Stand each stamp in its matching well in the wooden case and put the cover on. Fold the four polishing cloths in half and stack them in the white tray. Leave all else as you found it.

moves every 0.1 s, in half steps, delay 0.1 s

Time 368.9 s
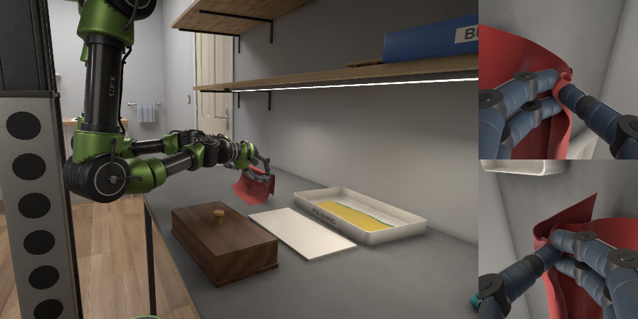C511 R523563495567567533440574470000t500494646i512503646m488504648e425539402 L501563539567567533560426529000t500509645i512492647m488497646e367538515

hold
L498498499
hold
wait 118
R498500499499500502500 L498500499498500504500
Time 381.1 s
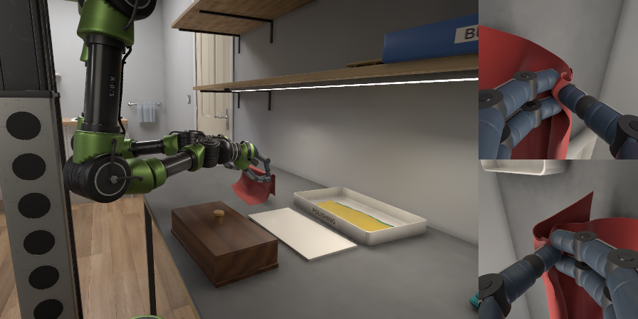C511 R523563495567567533440574471000t500494645i512503646m488504648e425539402 L501563540567567533560425529000t500509645i512492647m488497646e367538515

R496500498498500506500 L496500498497500507500
R495500496495500511500 L494500498495500511500
R493502495491500516500 L491502496494500515500
R492504494490500519500 L491504496490500519500
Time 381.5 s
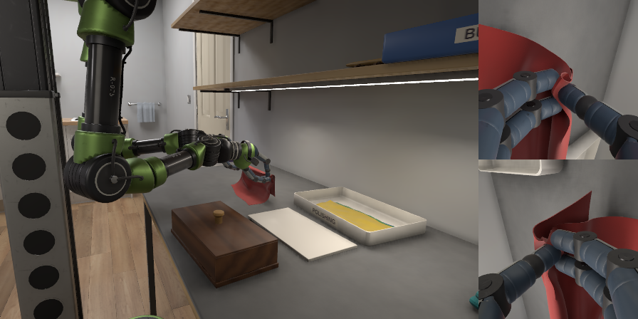C511 R523563495564570532437572469000t500494645i512503646m488504648e425539402 L501563539564570531563428531000t500509645i512492647m488497646e368538515

R489506495489500521500 L489506495489498521500
R489506495488500523500 L490506493488500523500
R489508495488500523500 L490508493490500524500
R490510498488500523500 L490510493487500525500
